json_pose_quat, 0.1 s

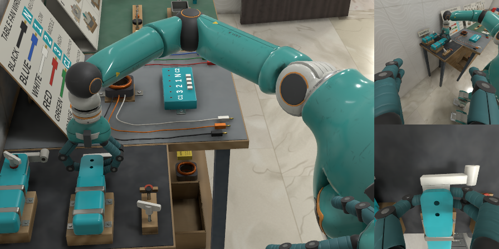R 457 -455 44, 1 -1 -100, -92 39 -2, 36, tips 0 -26 130, 12 27 131, -12 27 130. L 330 106 328, 32 -83 -46, -94 -34 -5, 126, tips 0 75 145, 12 -74 147, -12 -74 147. Base. Camera 726 516 907, -37 -71 -60, -89 46 0
{"right": {"position": [0.457, -0.455, 0.044], "rotation": [0.005, -0.553, 0.833, -0.006], "gripper": 0.036, "thumb": [0.000, -0.026, 0.130], "index": [0.012, 0.027, 0.131], "middle": [-0.012, 0.027, 0.130]}, "left": {"position": [0.330, 0.106, 0.328], "rotation": [0.281, 0.691, -0.502, 0.439], "gripper": 0.126, "thumb": [0.000, 0.075, 0.145], "index": [0.012, -0.074, 0.147], "middle": [-0.012, -0.074, 0.147]}, "base": [0.000, 0.000, 0.000]}

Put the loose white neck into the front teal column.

{"right": {"position": [0.458, -0.453, 0.045], "rotation": [0.005, -0.554, 0.832, -0.007], "gripper": 0.022, "thumb": [0.000, -0.013, 0.124], "index": [0.012, 0.016, 0.126], "middle": [-0.012, 0.016, 0.126]}, "left": {"position": [0.330, 0.107, 0.328]}}
